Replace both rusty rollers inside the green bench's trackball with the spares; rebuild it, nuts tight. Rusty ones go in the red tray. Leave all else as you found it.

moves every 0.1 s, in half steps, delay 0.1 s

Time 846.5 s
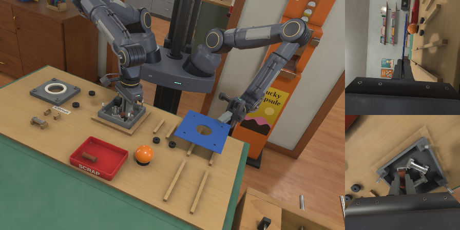C536 R483647442500600500439500579013e434567500 L565634431433500426500600500004e630564497

R495434472492516504500
R493458448488528503500
R490478415480544503500
R487492391472558505500
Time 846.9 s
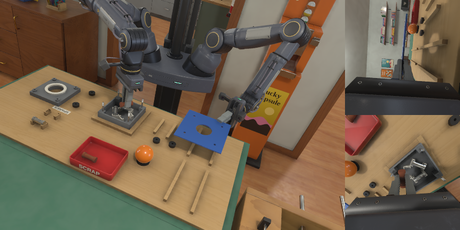C536 R482634436498600494449504586013e437562501 L565634431433500426500600500004e630564497

R486498381466562502500
R486498377462562498500e552532463
R486504377462562494500e556542461
R486512383462560492500e560548461
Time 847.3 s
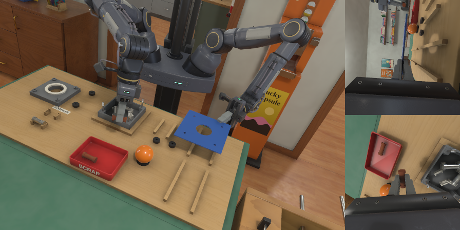C536 R479633410490596474491525596013e448566494 L565634431433500426500600500004e630564497

R489522401466550492500e556552465
R490532423472536493500
R492538454482522495500
R497536482490510496500
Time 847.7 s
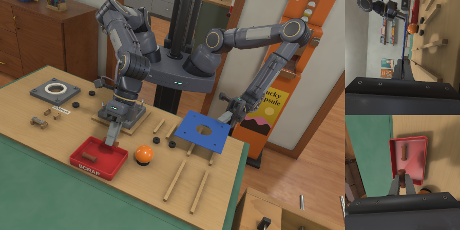C536 R477638388482589458528546584013e460577486 L565634431433500426500600500004e630564497

R498522496
hold
hold
hold
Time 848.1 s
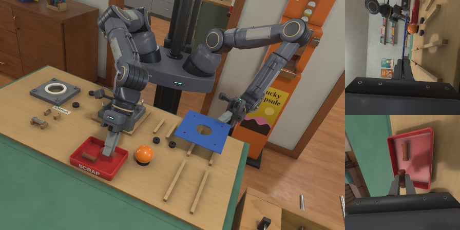C536 R477643385482587455533549581013e461581485 L565634431433500426500600500004e630564497

R498514504
R498530504
R498536502
R498530502
